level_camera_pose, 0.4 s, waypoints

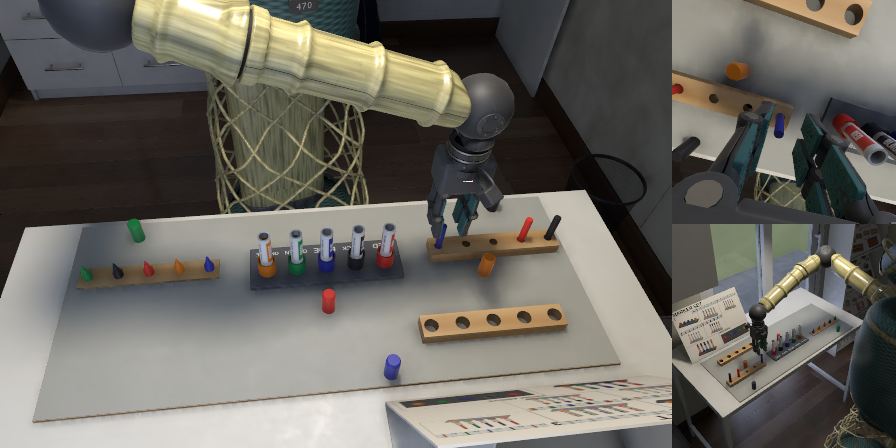R 203 662 585, -1 100 0, -99 0 -12, 32. Camera 781, 2 76 65, 100 -2 0
R551666396499600500401500488032

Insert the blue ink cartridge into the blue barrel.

R551672396500600500401500488032
